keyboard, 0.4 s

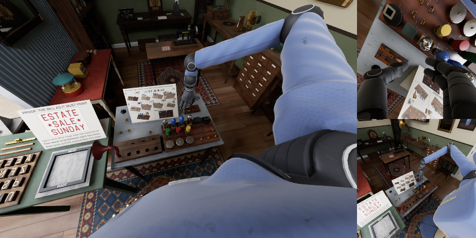R 69 708 615, -1 100 0, -69 -1 -73, 40, tips 0 -32 177, 15 31 178, -15 30 178. Base. Head -20 54. Camera 891, 0 82 58, 100 0 0

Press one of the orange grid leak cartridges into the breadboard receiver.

> d7 f64 w75 q19 l1
